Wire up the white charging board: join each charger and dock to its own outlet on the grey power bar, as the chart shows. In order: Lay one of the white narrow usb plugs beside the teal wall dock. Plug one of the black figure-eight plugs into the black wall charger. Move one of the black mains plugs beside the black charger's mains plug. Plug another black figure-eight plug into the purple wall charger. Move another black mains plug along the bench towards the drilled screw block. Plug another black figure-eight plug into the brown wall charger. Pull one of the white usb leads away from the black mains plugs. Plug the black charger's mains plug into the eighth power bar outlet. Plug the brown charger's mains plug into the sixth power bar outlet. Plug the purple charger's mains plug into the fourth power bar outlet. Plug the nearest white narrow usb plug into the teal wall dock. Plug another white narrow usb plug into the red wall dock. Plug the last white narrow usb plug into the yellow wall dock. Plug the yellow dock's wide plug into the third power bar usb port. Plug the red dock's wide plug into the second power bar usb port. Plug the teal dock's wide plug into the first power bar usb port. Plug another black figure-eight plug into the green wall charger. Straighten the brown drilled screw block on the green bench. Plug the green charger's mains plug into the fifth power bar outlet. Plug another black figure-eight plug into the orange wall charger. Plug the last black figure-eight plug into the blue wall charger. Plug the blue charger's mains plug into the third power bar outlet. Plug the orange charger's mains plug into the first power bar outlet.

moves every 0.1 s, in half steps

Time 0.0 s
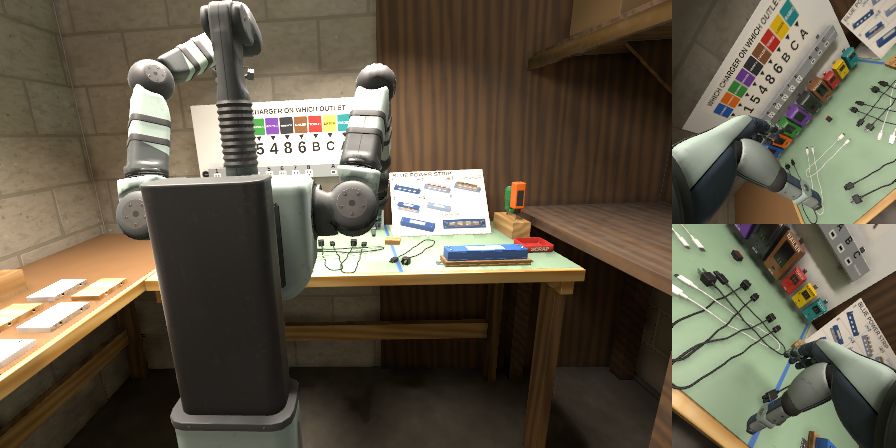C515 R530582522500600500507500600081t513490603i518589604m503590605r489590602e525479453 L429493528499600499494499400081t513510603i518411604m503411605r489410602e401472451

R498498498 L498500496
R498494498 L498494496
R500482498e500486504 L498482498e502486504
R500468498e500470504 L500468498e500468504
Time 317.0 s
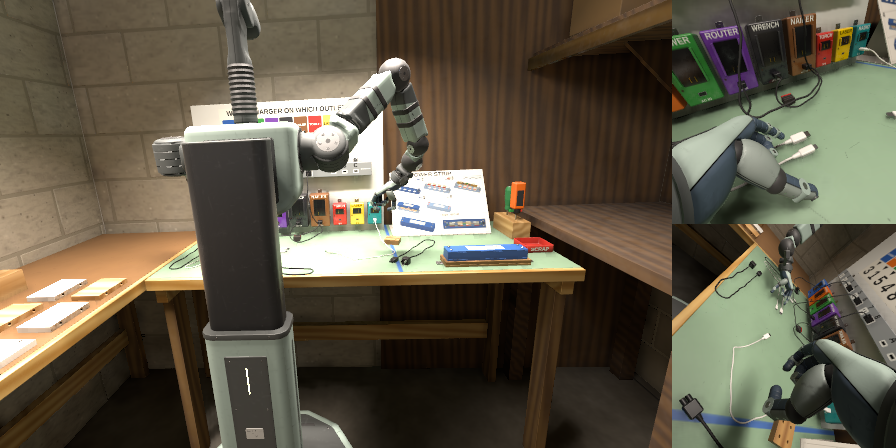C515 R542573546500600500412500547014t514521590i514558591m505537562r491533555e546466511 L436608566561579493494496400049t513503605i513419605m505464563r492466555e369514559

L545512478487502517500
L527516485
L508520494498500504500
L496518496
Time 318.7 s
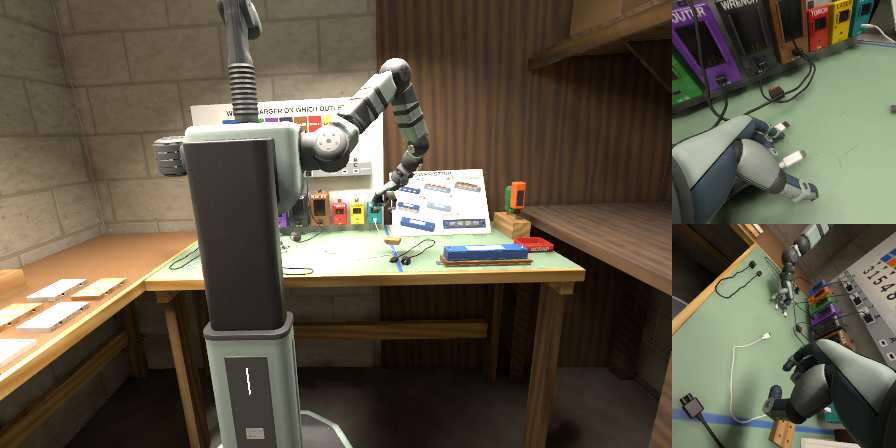C515 R543573546500600500412500547014t514521590i514558591m505537562r491533555e546465511 L443613570554583488494490401050t513503605i513418605m505464563r492466555e379512561

L498510496514500499500t500494493i500507492
L498510496516500499500t500491489i500509489
L498508496512500499500t500489488i500509489
L498504498508500500500t500489491i500509493
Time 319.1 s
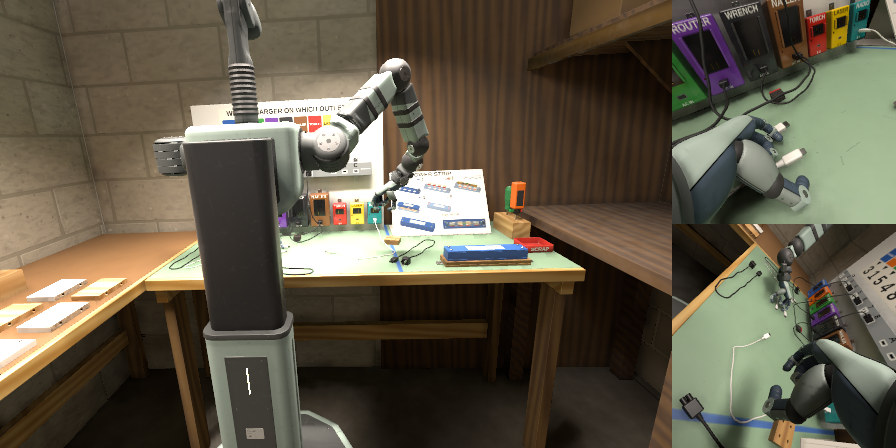C515 R543573546500600500412500547014t514521590i514558591m505537562r491533555e546465511 L443614570554584496494499400035t513494595i513429595m505464563r492466555e380516561

Lt501489495i501510496
L498506498t500490498i501510499
L498510498t500495500i501505500
L498514496i501504500
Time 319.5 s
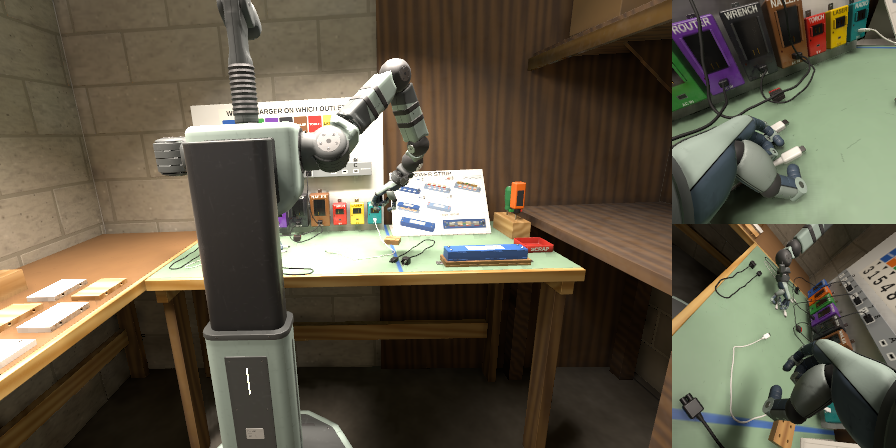C515 R543573546500600500412500547014t514521590i514558591m505537562r491533555e546465511 L443616570554584497494500400019t514483590i514439591m505464563r492466555e381518561

L498512498t500501500i500502500
L498508498t500501500
Lt500498500
Lt499497500i500504499m500500499
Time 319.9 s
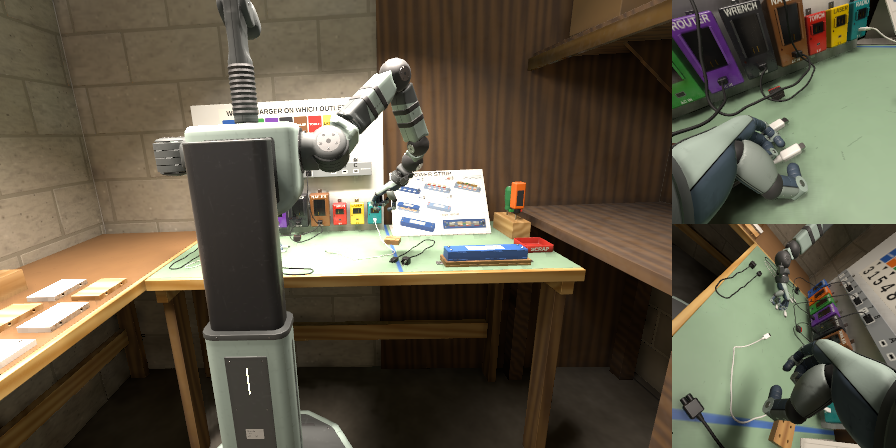C515 R542573546500600500412500547014t514521590i514558591m505537562r491533555e546465511 L443617570555584497494500400017t515482590i514442591m505464563r492466555e381519561

Lt500488497i502512495m500500498r500500498
Lt501482493i504518491m500500497
Lt500485495i502513494m500500497r500500497
Lt499506503i497491504m500500502r500500502
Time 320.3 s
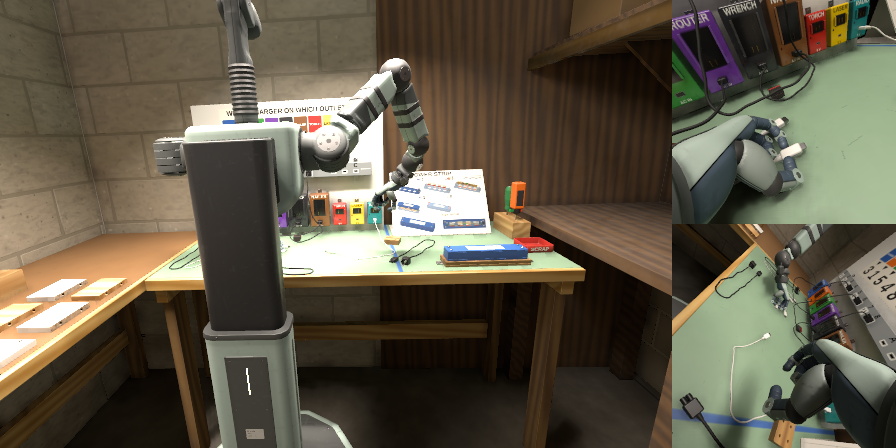C515 R543573546500600500412500547014t514521590i514558591m505537562r491533555e546466511 L443617571554584497494501400004t515474588i519451588m505464560r492466554e381520561

Li495495504
L498500496t499503502i499500502m500500501r500500501
L498498496t499500501i500504500m500500497r500500498
Lm500500497
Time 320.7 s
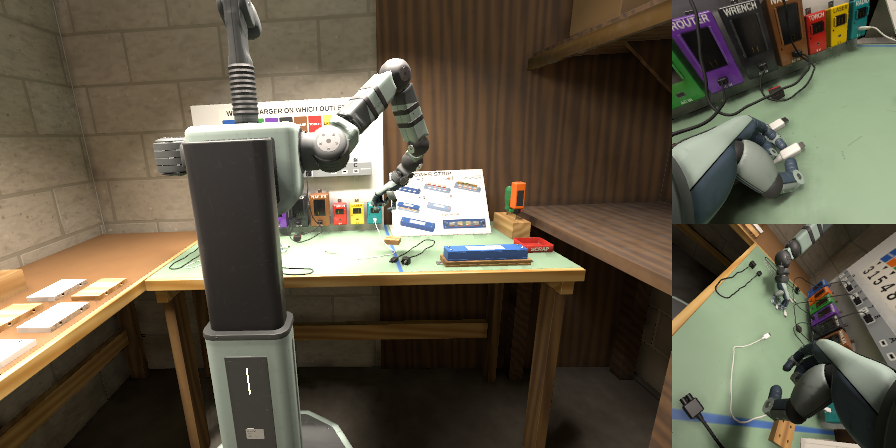C515 R543573546500600500412500547014t514521590i514558591m505537562r491533555e546466511 L443617570554584497494500400006t515475590i515449591m505464561r492466554e381519561

Lt500498500i501504499m500500497r500500498
L498494498t500498499m500500497r500500498
L498488498t500498500r500500498
L498482498t500499500i500502500r500500498
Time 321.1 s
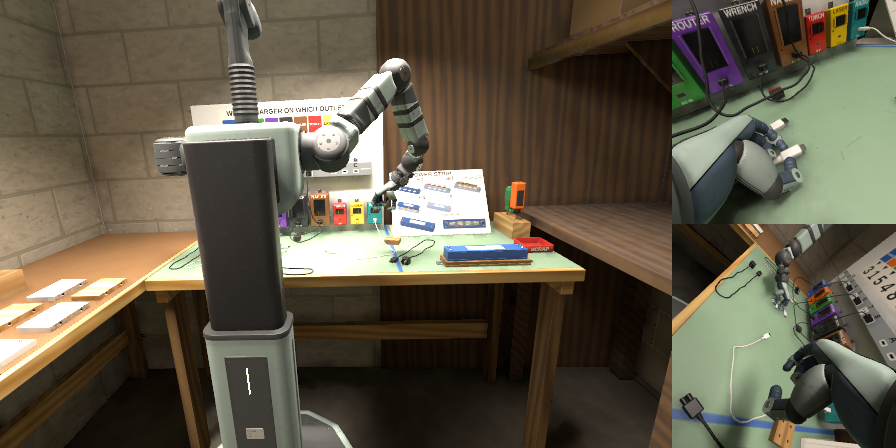C515 R543573546500600500412500547014t514521590i514558591m505537562r491533555e546465511 L443616570554584497494500400004t515474589i516451590m505464557r492466552e381518561

L498482498m500499499r500499498
L500486498t500498500m500499500r500499499
Li500503500
L498498498
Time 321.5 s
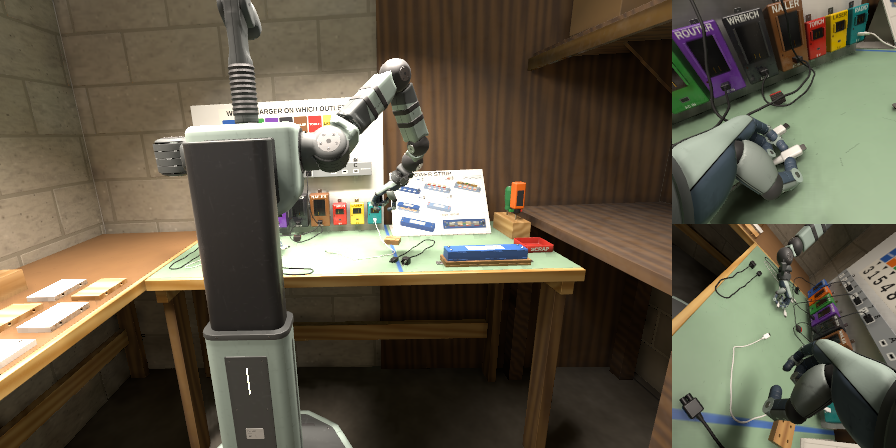C515 R543573546500600500412500547014t514521590i514558591m505537562r491533555e546465511 L443613570554584497494500400004t515474590i515451591m505463556r492465550e380516561

hold
L496498498t500496499i501504498m500500501r500500501
L498482496500498500500t501492497i502507496
L500464496500492500500t501488495i502511494m500500499r500500499
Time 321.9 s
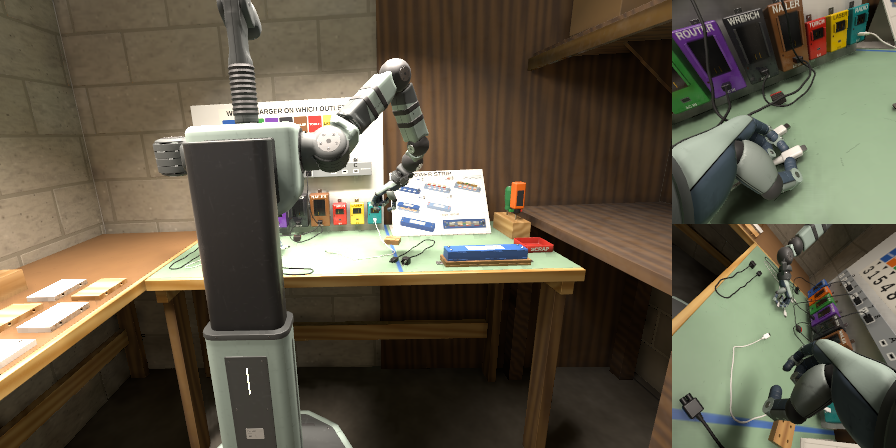C515 R543573546500600500412500547014t514521590i514558591m505537562r491533555e546465511 L443612570554584497495500400003t515474590i516452592m505463557r492465551e380515561

L506456492500482500500t501488494i502511493m500500498r500500498
L509458488498474500500t501488494i501512493
L509464484498474500500m500500498r500499498
L507472478498476500500e468532496
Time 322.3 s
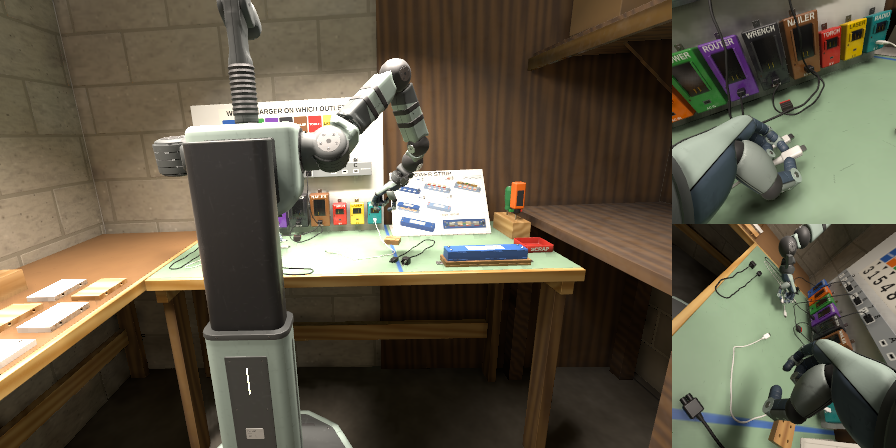C515 R543573546500600500412500547014t514521590i514558591m505537562r491533555e546465511 L445604569554584505510499400003t514473590i515452592m505463555r492465549e378511561

L503476476500478500500m500499498e447574487
L499480476500484500500e443594479
L493486478500488500500e448600471
L501490474500492500500t502488494r500499499e456624458
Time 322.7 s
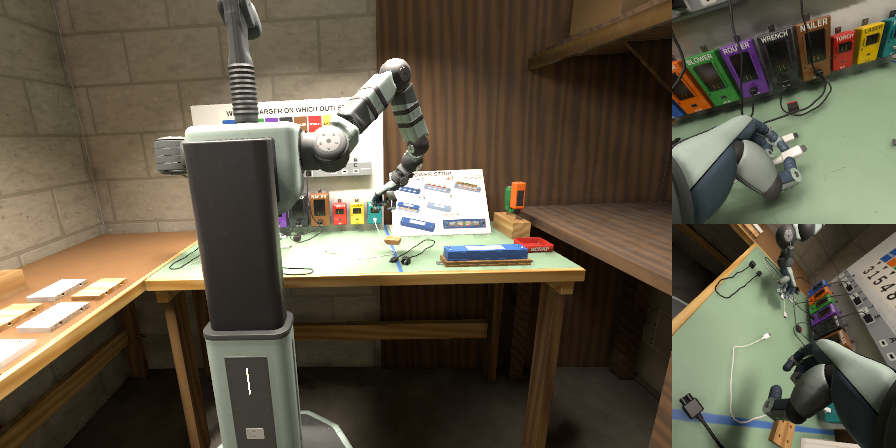C515 R542573546500600500412500547014t514521590i514558591m505537562r491533555e546465511 L445600564554583511522499402003t514473590i515452592m505462553r492464548e367528557

L497492476500492500500e456644432
L495490476502492500500t503487494i503513492e463648412
L489490479502492500500t503484492i504516489e477630399
L489492485500492502500t503481490i504518487e486590423
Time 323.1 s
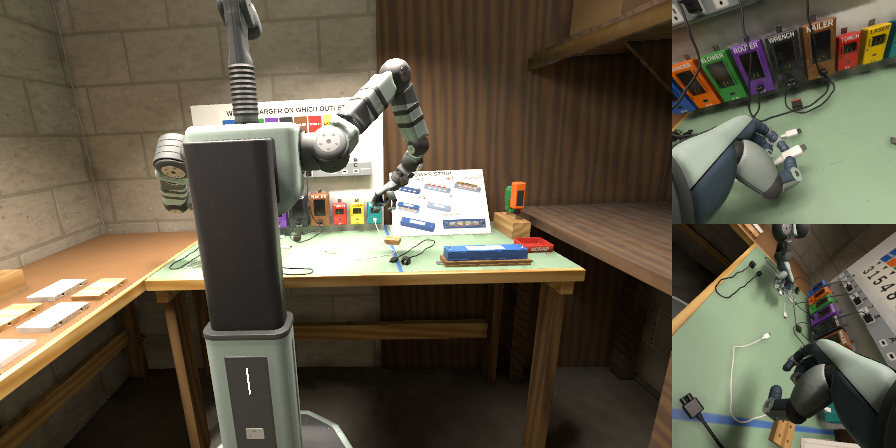C515 R543573546500600500412500547014t514521590i514558591m505537562r491533555e546466511 L444598560553583514527499404003t515473590i515452592m505462553r492463547e360557540

L492496494t503479488i505519485e496536464
Lt502481489i504518486e502504496
Lt501486492i503514490m500500499r500500499
Lt501488494i502512492
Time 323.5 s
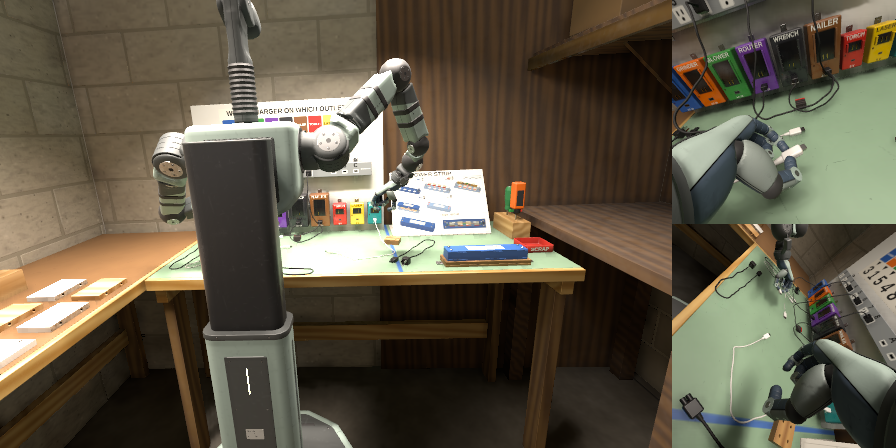C515 R543573546500600500412500547014t514521590i514558591m505537562r491533555e546465511 L443598560552584516529500404003t515473590i516452592m505462553r492463547e359562535

Li502512492
L500498494
hold
hold
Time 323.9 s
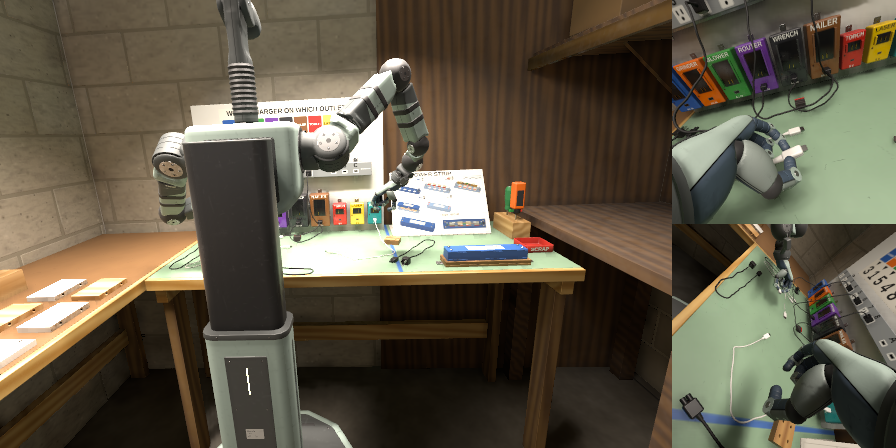C515 R542573546500600500412500547014t514521590i514558591m505537562r491533555e546465511 L444598559552584515529499404003t514473590i517452592m505462552r492463546e359562535

L498498498
L498498498
hold
hold
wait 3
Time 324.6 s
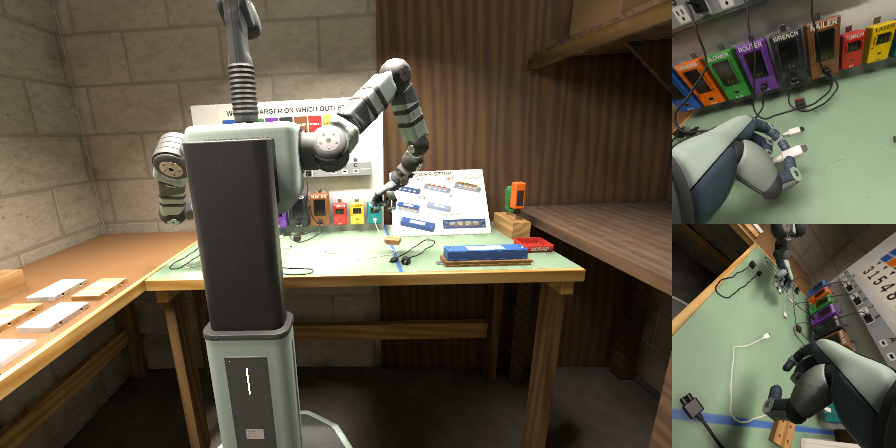C515 R543573546500600500412500547014t514521590i514558591m505537562r491533555e546465511 L444598559552584516529500404002t514472590i517453592m505462552r492463546e359562534

Lt503489495i501512492m500500501r500500501 B500495500
B501488500
B502479500
B503472500
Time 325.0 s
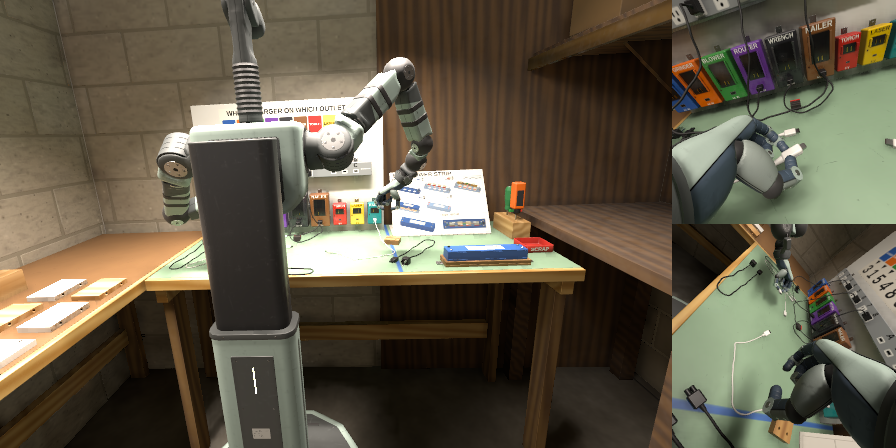C515 R547573546501600500412501547014t514521590i514558591m505537562r491533555e550465511 L449597560553584516529499404003t516473590i515453592m505462553r492463547e364562535

B504464500
B505458501
B506452501
B506447500
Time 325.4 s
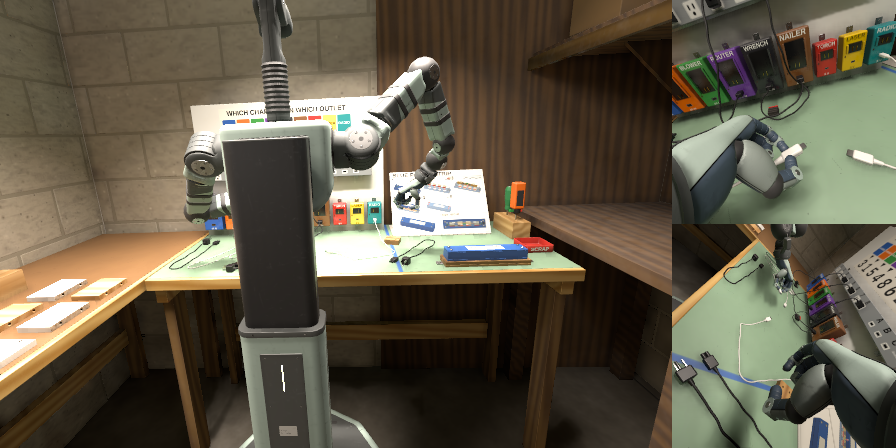C515 R566573547500600500412500547014t514521590i514558591m505537562r491533555e567465512 L467598561552584516529499404003t516473590i515453591m505462553r492463547e381562536

B506442500
B506439500
B507437501
B507436501
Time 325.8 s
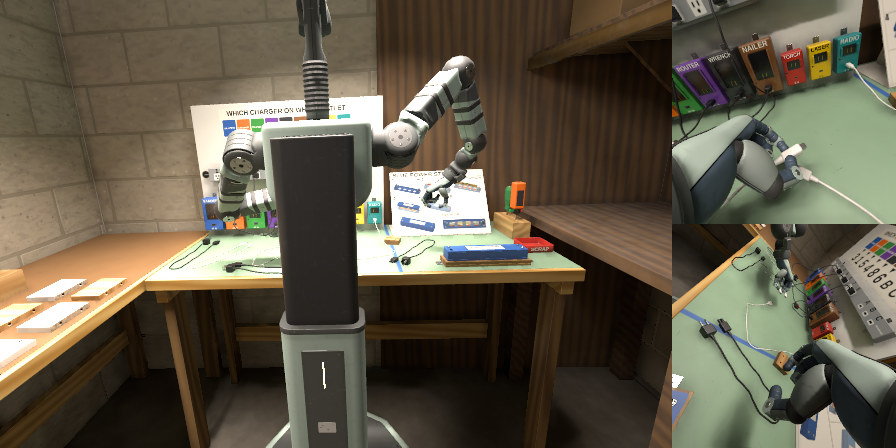C515 R592573549500600500412500547014t514521590i514558591m505537562r491533555e592465514 L493597562552584516529500404003t516473590i515453591m505462553r492463547e405562537

B507435501
B506436500
B506438500
B507439500
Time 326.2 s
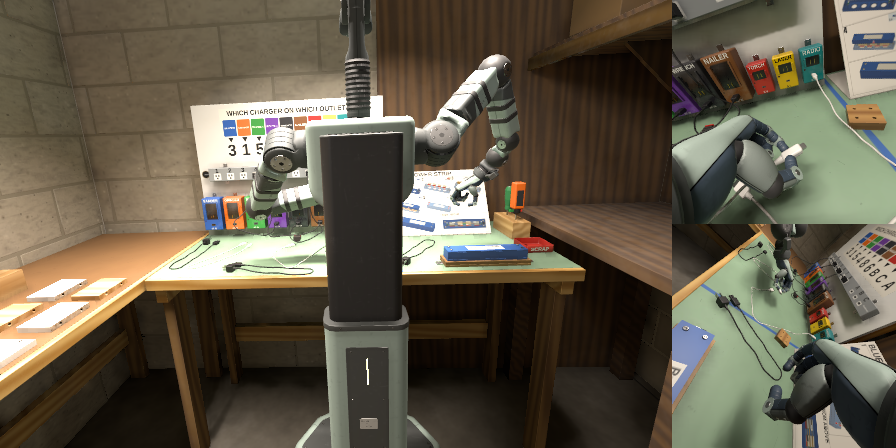C515 R619573550500600500412500547014t514521590i514558591m505537562r491533555e619465515 L520598563552584516530500404003t516473590i515453591m505462553r492463547e432562538

B507444500
B506448500
B505454501
B504460501
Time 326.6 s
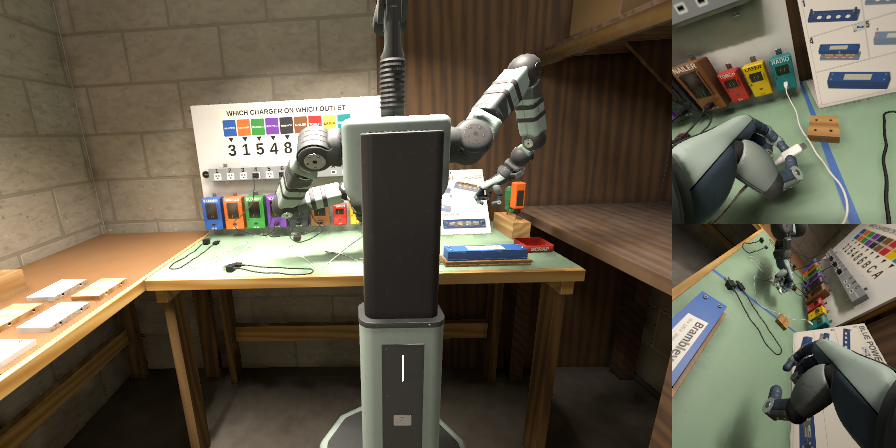C515 R638573552500600500412500547014t514521590i514558591m505537562r491533555e641465517 L539598565552584516530500405003t516473590i515453591m505462553r492463547e454562539

Lt500489495 B503467500
B503473500
B502482500
B501490500
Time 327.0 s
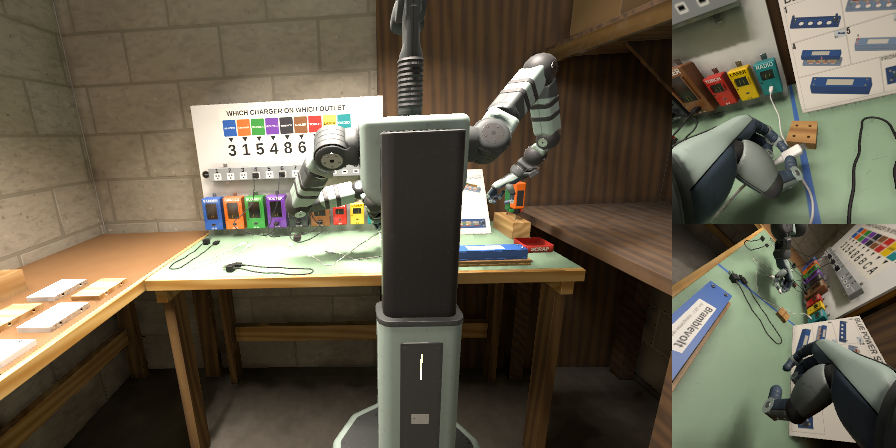C515 R649573552500600500411500547014t514521590i514558591m505537562r491533555e652465517 L550597565552584516530500405003t516473590i515453591m505462553r492463547e466562540

hold
hold
hold
hold
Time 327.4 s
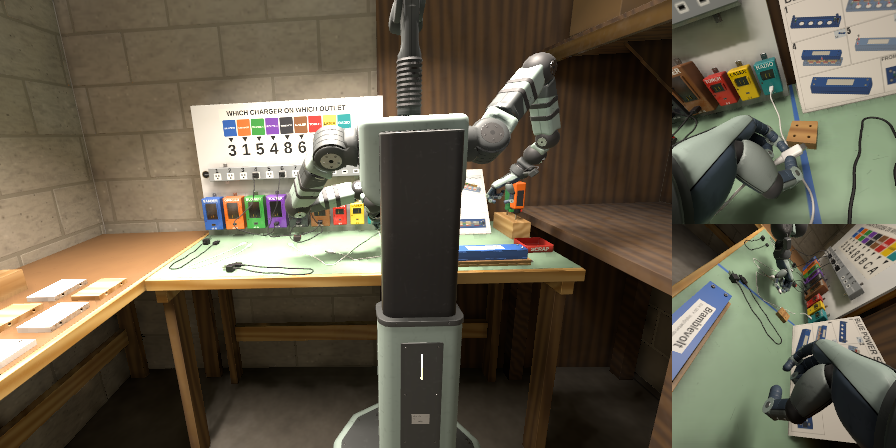C515 R649573552500600500411500547014t514521590i514558591m505537562r491533555e653465517 L550598565552584516530500405003t516473590i515453592m505462553r492463547e466562540

hold
hold
R498498498
hold
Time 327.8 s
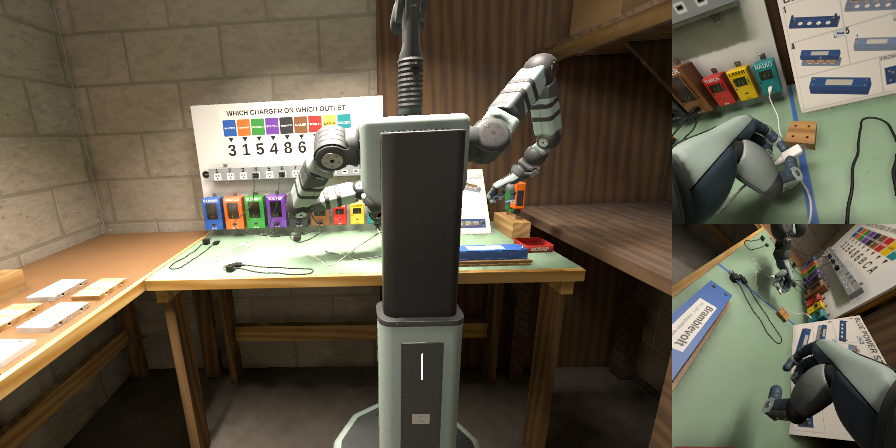C515 R650573552500600500412500547014t514521590i514558591m505537562r491533555e653465517 L551598565552584516530500405003t516473591i515453592m505462553r492463547e467562540

L494498502
L491492530500498500500
L485486563500494500500
L476486587500486500500
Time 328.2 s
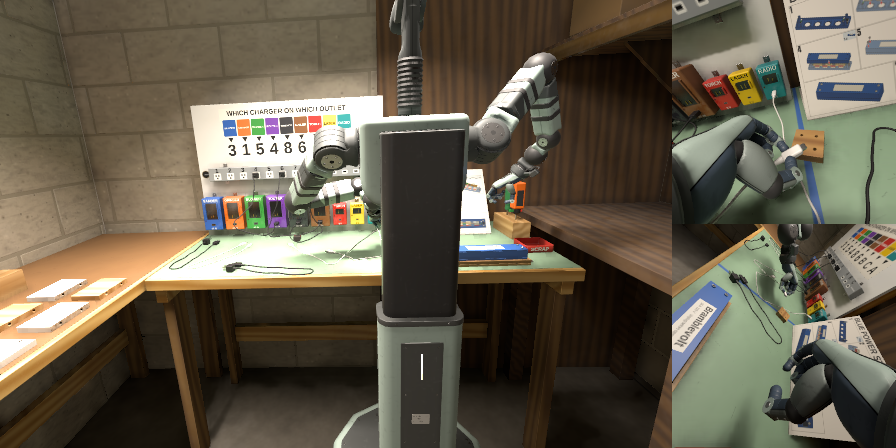C515 R650573552500600500412500547014t514521590i514558591m505537562r491533555e653465517 L549596572552584517531500405003t516473591i515453592m505462553r492463547e466559542

L466492594500478502500
L458500590500470502500
L454508580500466502500t500487494i503513491
L453512570500462502500t500488495i503512492
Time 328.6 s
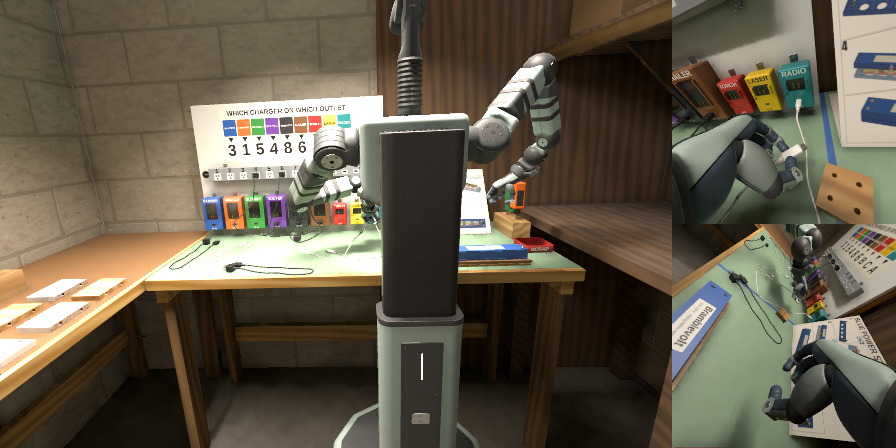C515 R650573552500600500412500547014t514521590i514558591m505537562r491533555e653465517 L540597593545585528552500415004t515473591i515453592m505462553r492463547e466558544

L453512558500462502500
L454514546500462502500t500486493i503513491
L454510538500462502500t500488494i503512492
L451508528498462502500t500486493i503513491
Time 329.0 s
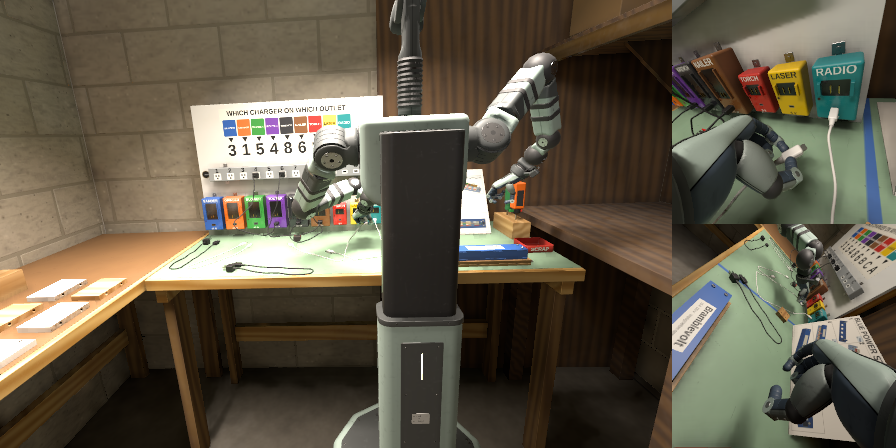C515 R650573552500600500412500547014t514521590i514558591m505537562r491533555e653465517 L530600604535586538573500432004t515474591i515453592m505462553r492463547e472564541

L449508520498462502500
L449506514500464502500t501484492i504515489e509522478
L448504508500464500500e499516480
L446502502500462500500t501488494i503512492e501514480
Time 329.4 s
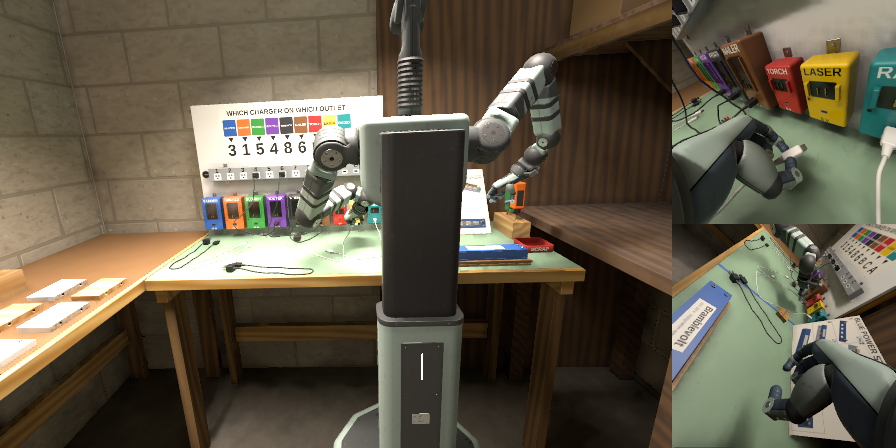C515 R650573552500600500412500547014t514521590i514558591m505537562r491533555e653465517 L520601607524586545589500454004t515474591i515453592m505462553r492463547e475571535

L448502498500462502500e503512484
L448502502498462502500e500506492
L446502506498464502500e498500500
L447500522498464500500e499490514
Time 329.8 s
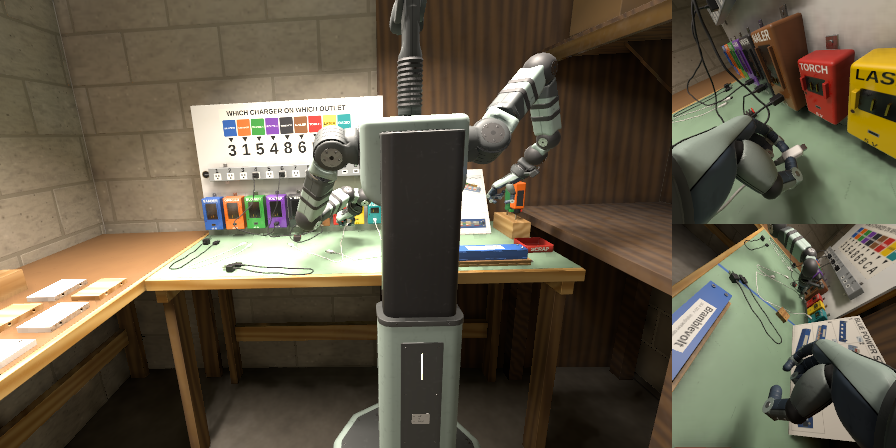C515 R650573552500600500412500547014t514521590i514558591m505537562r491533555e653465517 L508602608510587548598500479004t515474591i515453592m505462553r492463547e475572533

L454500536500466500500e501480528
L466498548500476500500e506474538
L482498549500486500500e510472540
L493498532
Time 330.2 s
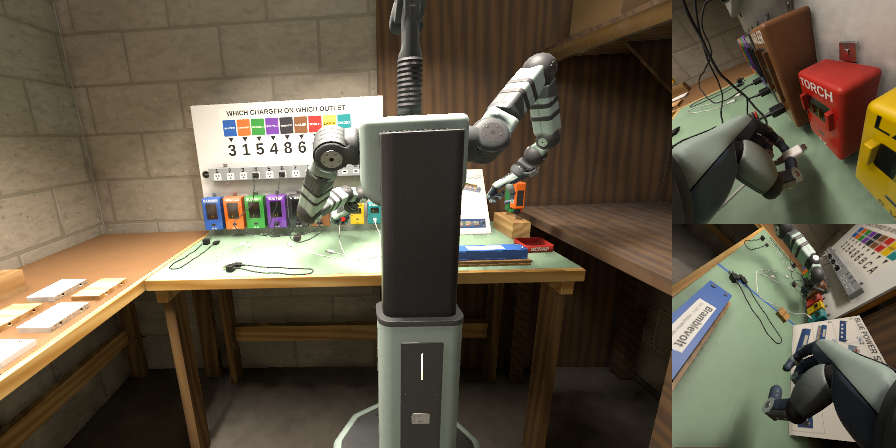C515 R650573553500600500412500547014t514521590i514558591m505537562r491533555e653465517 L503602618503588548600500495004t515474591i515453592m505462553r492463547e476568539

hold
L498498498
hold
hold
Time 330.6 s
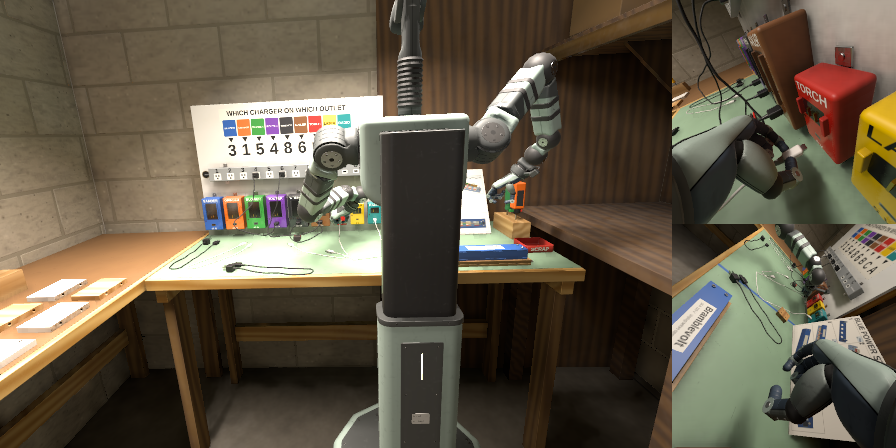C515 R650573552500600500412500547014t514521590i514558591m505537562r491533555e653465517 L503602619503588548600500495004t515474591i515453592m505462553r492463547e476567540

hold
L498500500
L498500502
hold
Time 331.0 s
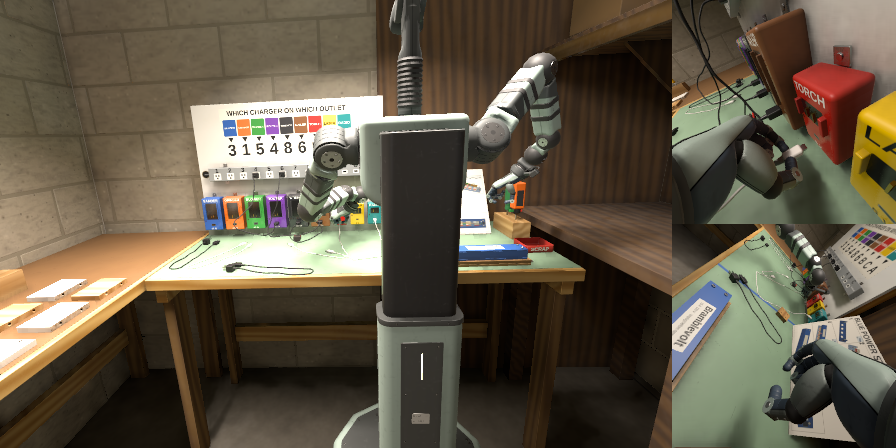C515 R650573552500600500412500547014t514521590i514558591m505537562r491533555e653465517 L502602619503588548600500495004t515474591i515453592m505462553r492463547e476567541

hold
hold
L500498504500500504500
L498496510502500508500
L499494516502500510500
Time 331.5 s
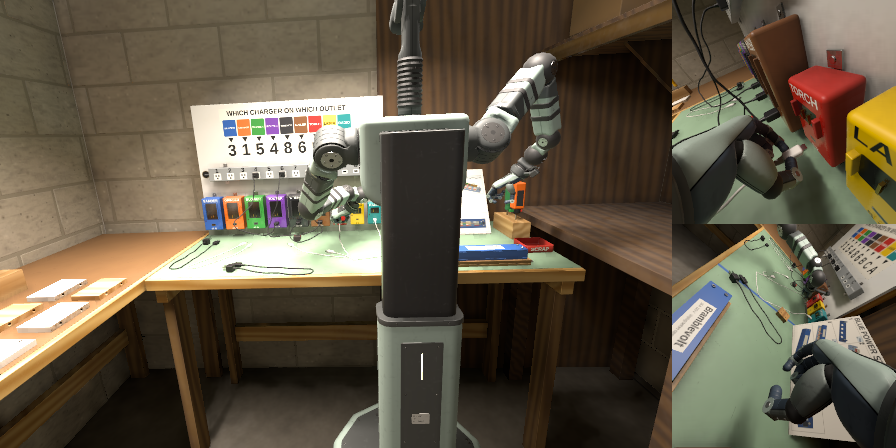C515 R650573552500600500412500547014t514521590i514558591m505537562r491533555e653465517 L503602621499587549600504494004t515474591i515453592m505462553r492463547e477566542

L497494516500498508500
L499496512
L498498508500500502500
L498498504
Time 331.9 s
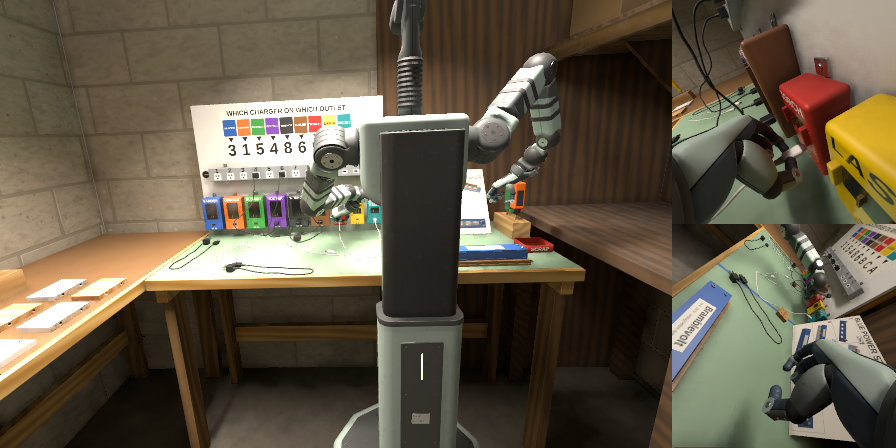C515 R650573552500600500412500547014t514521590i514558591m505537562r491533555e653465517 L502601624496587549600507495004t515474591i515453592m505462553r492463547e479563545

L496500502
Lt501485492i503514490
L498500502t501486493i503513491
L500500504500500504500t501484492i503515489
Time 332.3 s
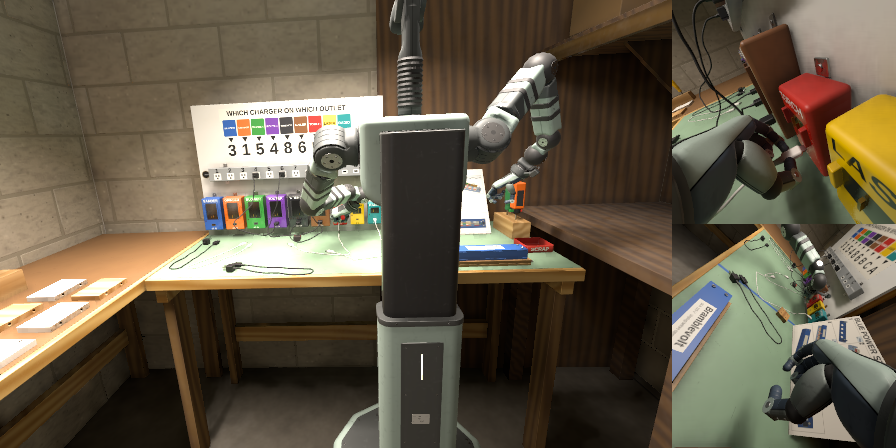C515 R650573552500600500411500547014t514521590i514558591m505537562r491533555e653465517 L502602624496587549600508495004t514473591i516453592m505462553r492463547e478563546

L500500504500500508500t502482490i504517487
L502496504500500496500t503479488i504519485
L502496506499500484500t504477486i505521483
L502498506501500488500t505475484i505522481
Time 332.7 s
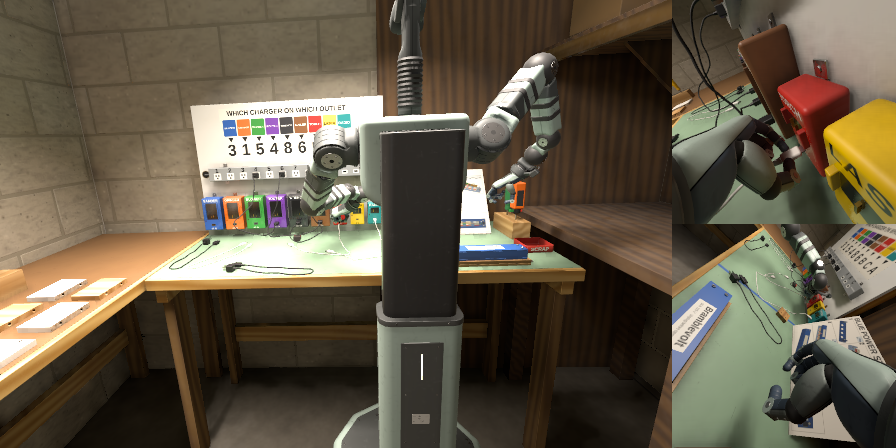C515 R650573552500600500411500547014t514521590i514558591m505537562r491533555e653465517 L502601624499587548600504495003t512473591i515452592m505462553r492463547e479563546

L500498506502500502500
hold
hold
L502500504
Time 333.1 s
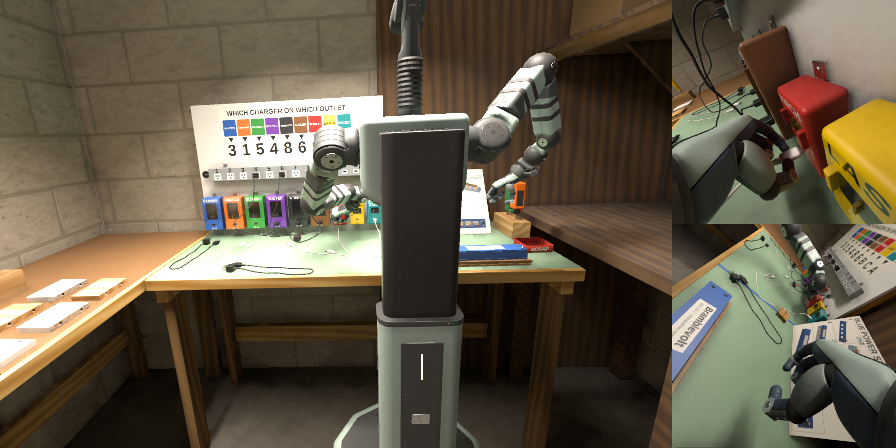C515 R650573552500600500411500547014t514521590i514558591m505537562r491533555e653465517 L502601624496587549600507496003t511473591i516452592m505462553r492463547e479562546

hold
hold
hold
hold
hold
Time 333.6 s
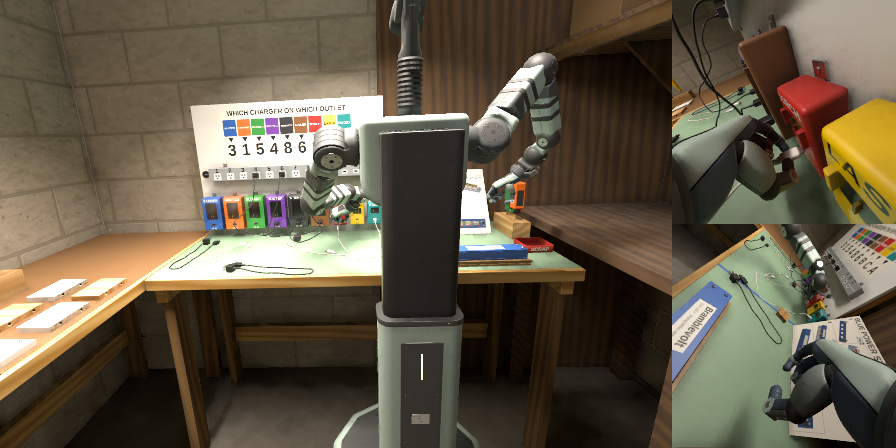C515 R649573552500600500412500547014t514521590i514558591m505537562r491533555e653465517 L502601624496587549600507496003t511472591i516452592m505462553r492463547e479562546

hold
L500500498
L500500494t508476484
L498500490
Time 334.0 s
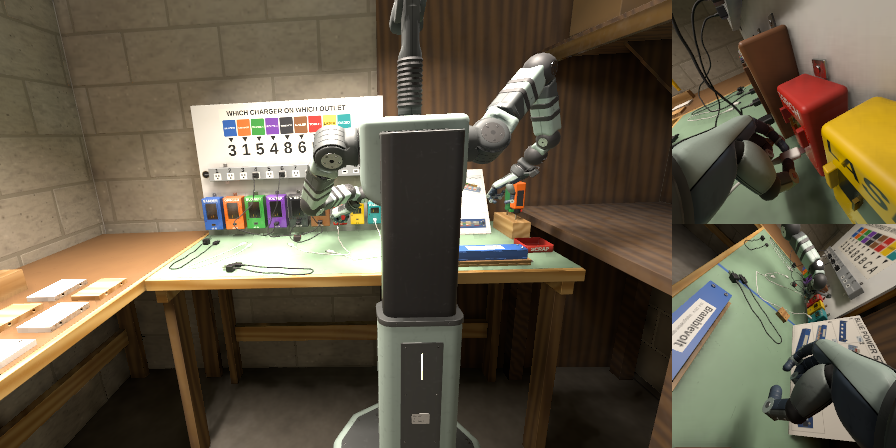C515 R650573553500600500412500547014t514521590i514558591m505537562r491533555e653465517 L503602624497587549600507495003t512473591i516452592m505462553r492463547e479563546

L497498488t507479487i504520484m500500499
L495498488t506483491i503516488r500500499
Lt506488494i502513492
Li502512492
